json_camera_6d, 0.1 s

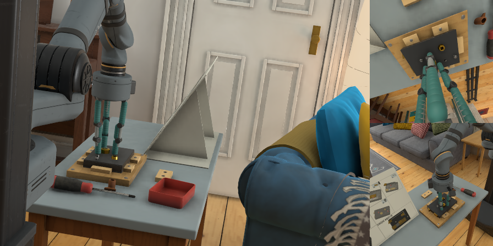R -209 65 1613, -12 96 24, 28 27 -92, 38. Camera 529, 12 -96 -24
{"arm": {"position": [-0.209, 0.065, 1.613], "rotation": [0.952, 0.045, 0.304, 0.282, 0.267, -0.922], "gripper": 0.038}}

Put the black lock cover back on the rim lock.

{"arm": {"position": [-0.210, 0.068, 1.613], "rotation": [0.951, 0.047, 0.306, 0.284, 0.263, -0.922], "gripper": 0.039}}
